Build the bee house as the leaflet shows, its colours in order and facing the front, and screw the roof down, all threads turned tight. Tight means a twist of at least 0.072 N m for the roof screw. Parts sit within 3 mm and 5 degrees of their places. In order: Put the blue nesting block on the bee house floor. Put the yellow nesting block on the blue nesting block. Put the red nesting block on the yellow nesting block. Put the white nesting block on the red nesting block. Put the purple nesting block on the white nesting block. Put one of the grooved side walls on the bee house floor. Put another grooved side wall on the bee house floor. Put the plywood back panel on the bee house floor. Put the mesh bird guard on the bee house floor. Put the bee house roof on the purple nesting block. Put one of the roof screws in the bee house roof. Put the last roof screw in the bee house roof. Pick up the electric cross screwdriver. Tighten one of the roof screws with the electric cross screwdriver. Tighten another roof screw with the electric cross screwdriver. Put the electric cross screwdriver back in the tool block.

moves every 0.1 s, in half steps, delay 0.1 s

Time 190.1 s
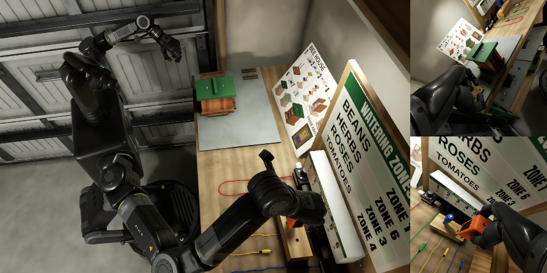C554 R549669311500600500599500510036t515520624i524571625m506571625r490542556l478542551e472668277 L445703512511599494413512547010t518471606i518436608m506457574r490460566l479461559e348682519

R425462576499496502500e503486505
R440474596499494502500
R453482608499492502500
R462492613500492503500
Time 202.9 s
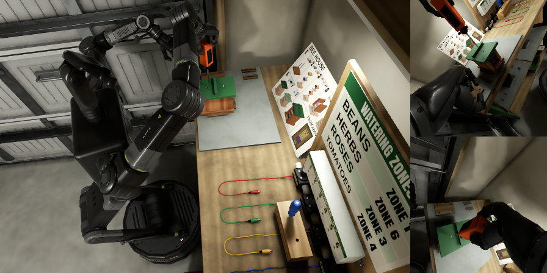C554 R489659474499600500567500574036t516520624i523571625m506570625r490543556l478542551e476632378 L445703512511599494413512547010t518471606i518436608m506457574r490460566l479461559e348682519

R541496499500534500500t500533490
R541496499500532500500
R541496499500532500500
R541496499500532500500
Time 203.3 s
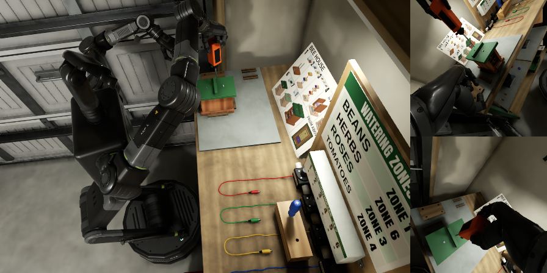C554 R498659475499600500582501558036t514520624i523570625m506571625r490543556l478542551e473632383 L445703512511599494413512547010t518471606i518436608m506457574r490460566l479461559e348682519

R537500498500530500500t503533490i499484496
R524512498500520500500
R511524496501510498500
R502518497
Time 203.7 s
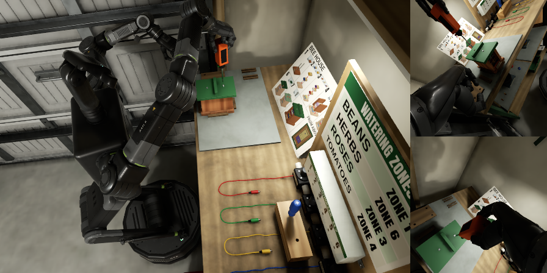C554 R504661475498600500590501543036t513520624i523570625m506571625r490543556l478542551e470634388 L445703512511599494413512547010t518471606i518436608m506457574r490460566l479461559e348682519

hold
R498496496500500500500
hold
hold
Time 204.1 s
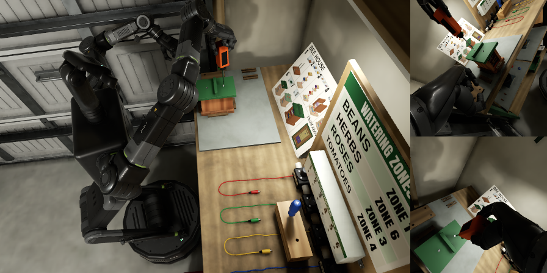C554 R504663475499600501591501542036t513520624i523570625m506571625r490543556l478542551e471634387 L445703512511599494413512547010t518471606i518436608m506457574r490460566l479461559e348682519

hold
R500500497
R500504500t505533489m500484494
hold
hold
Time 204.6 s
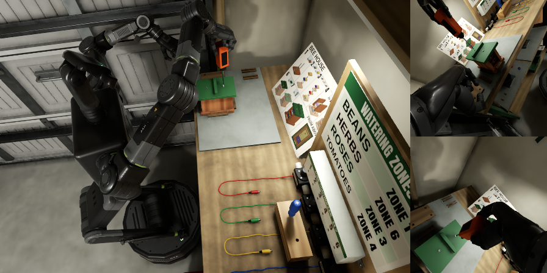C554 R504664475499600501591501542036t514520624i524570625m506571625r490543556l478542551e471635387 L445703512511599494413512547010t518471606i518436608m506457574r490460566l479461559e348682519

hold
R499498494
R499502494
R499508494
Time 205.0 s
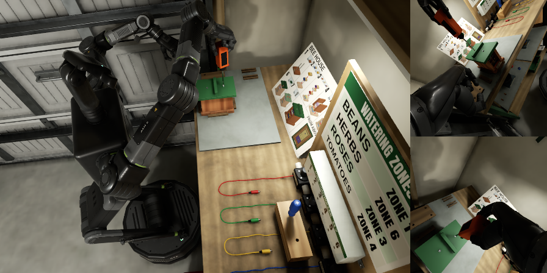C554 R504664475499600501591501542036t515520624i524570625m507571625r490543556l478542551e471635388 L445703512511599494413512547010t518471606i518436608m506457574r490460566l479461559e348682519

R498510496
R498512496
R498514496
hold
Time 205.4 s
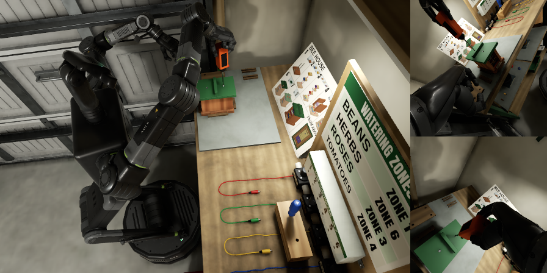C554 R504665475499600501591500542036t515520624i524570625m507571625r490543556l478542551e472635387 L445703512511599494413512547010t518471606i518436608m506457574r490460566l479461559e348682519

R500512500
hold
hold
hold
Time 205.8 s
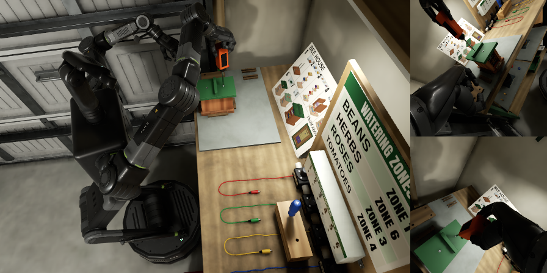C554 R504665475500600501591500542036t515520624i524570625m507571625r490543556l478542551e472635387 L444703512511599494413512547010t518471606i518436608m506457574r490460566l479461559e348682519

hold
hold
hold
R500512497499502502500
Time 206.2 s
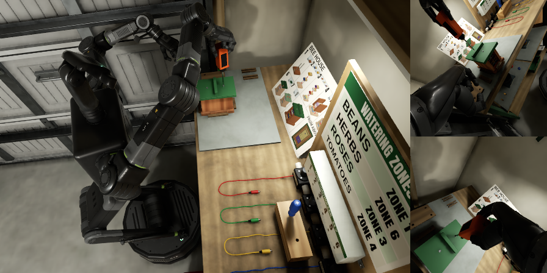C554 R504665475499600501591500542036t515520624i524570625m507571625r490543556l478542551e472635387 L444703512511599494413512547010t518471606i518436608m506457574r490460566l479461559e348682519

hold
hold
hold
hold
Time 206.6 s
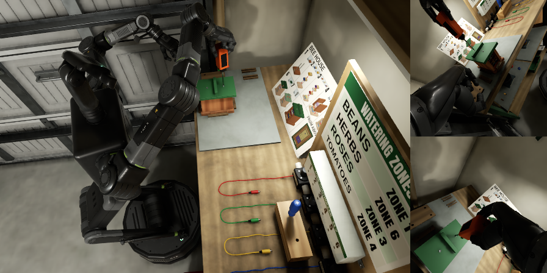C554 R504666475499600501591500541036t515520624i524570625m507571625r490543556l478542551e472635387 L444703512511599494413512547010t518471606i518436608m506457574r490460566l479461559e348682519

hold
hold
R501512498
hold
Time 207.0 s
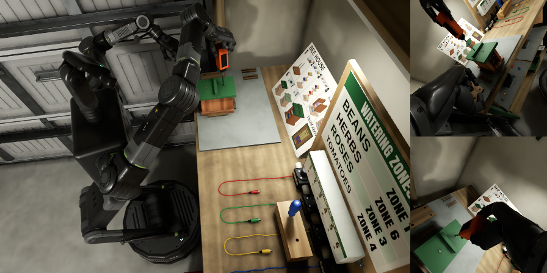C554 R504666475499600501591500541036t515520624i524570625m507571625r490543556l478542551e472635387 L444703512511599494413512547010t518471606i518436608m506457574r490460566l479461559e348682519

hold
R498512499
hold
hold
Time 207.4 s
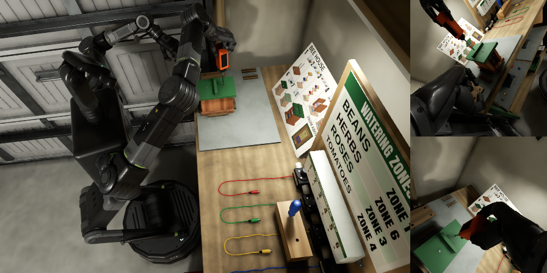C554 R504666475499600501591500541036t515520624i524570625m507571625r490543556l478542551e472635387 L444703512511599494413512547010t518471606i518436608m506457574r490460566l479461559e348682519

hold
hold
hold
hold
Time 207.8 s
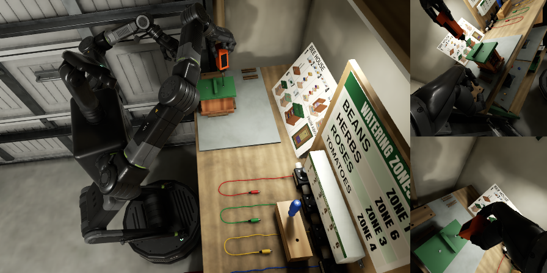C554 R504666475499600501591500541036t515520624i524570625m507571625r490543556l478542551e472635387 L444703512511599494413512547010t518471606i518436608m506457574r490460566l479461559e348682519

R500512497
hold
hold
R500512500499502502500
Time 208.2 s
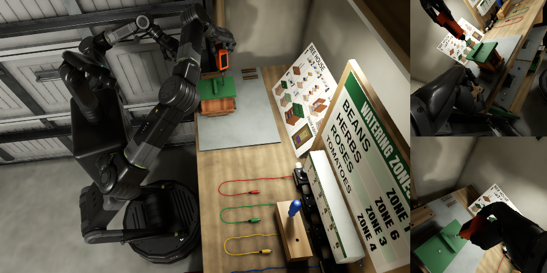C554 R504666475499600501591500541036t515520624i524570625m507571625r490543556l478542551e472635387 L444703512511599494413512547010t518471606i518436608m506457574r490460566l479461559e348682519

hold
hold
Rt504533490i499484495m499484494
R500512497
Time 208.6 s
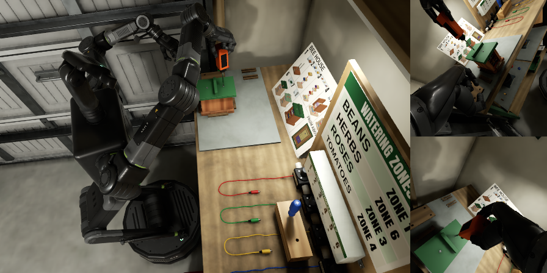C554 R504666475499600501592500540036t515520624i524570625m507571625r490543556l478542551e472636387 L444703512511599494413512547010t518471606i518436608m506457574r490460566l479461559e348682519

hold
hold
hold
hold
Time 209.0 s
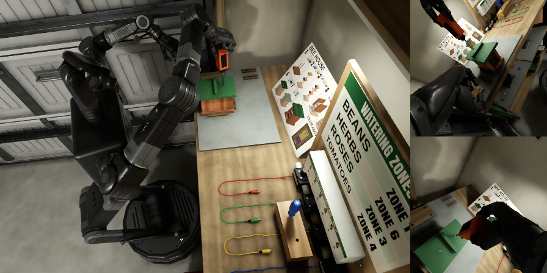C554 R504666475499600501591500540036t515519624i525570625m507570625r490543556l478542551e472635387 L444703512511599494413512547010t518471606i518436608m506457574r490460566l479461559e348682519

hold
hold
R501510498
R500512497t506533490i498485496
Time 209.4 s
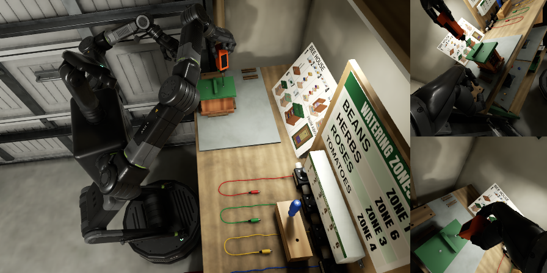C554 R504666475499600501591500541036t513520624i525570625m507571625r490543556l478542551e472636387 L444703512511599494413512547010t518471606i518436608m506457574r490460566l479461559e348682519

hold
R501498498500500500500t510533490m498483494
hold
R502498497
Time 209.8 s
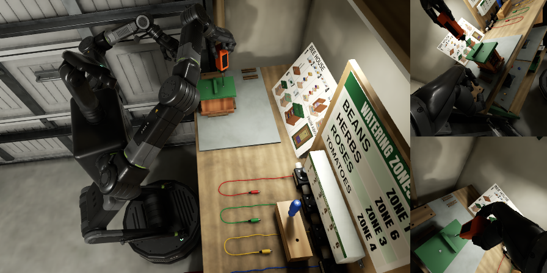C554 R504666475499600501591500542036t509520624i525568625m507572625r490543556l478542551e472636387 L444703512511599494413512547010t518471606i518436608m506457574r490460566l479461559e348682519

Rt516534490m498481494
hold
Rt518534489
hold
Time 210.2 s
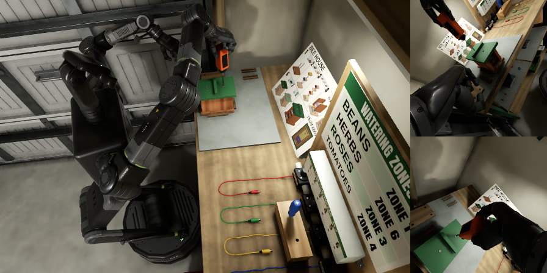C554 R504666475499600501591500542036t512519624i525569625m506571625r490543556l478542551e473635386 L445703512511599494413512547010t518471606i518436608m506457574r490460566l479461559e348682519

R498498499500496500500t512535489i497486496m499484494
R498498499500484500500
R500498500500474500500t506535489i497484495
R501498498500470500500
